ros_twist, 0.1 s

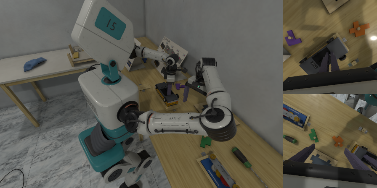R 400 -299 934, 0 0 -100, 0 100 0, 128. L 457 -55 848, 0 0 -100, -73 -68 0, 8. Base. Camera -156 -571 1506, 44 62 -65, 79 -61 -5

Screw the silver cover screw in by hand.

right_twist: {linear: {x: 0.000, y: 0.000, z: 0.000}, angular: {x: 0.00, y: 0.00, z: 0.00}}
right_gripper: {position: 0.128}
left_twist: {linear: {x: 0.000, y: -0.001, z: 0.005}, angular: {x: 0.00, y: 0.00, z: -2.16}}
left_gripper: {position: 0.000}
cmd_vel: {linear: {x: 0.000, y: 0.000}, angular: {z: 0.00}}
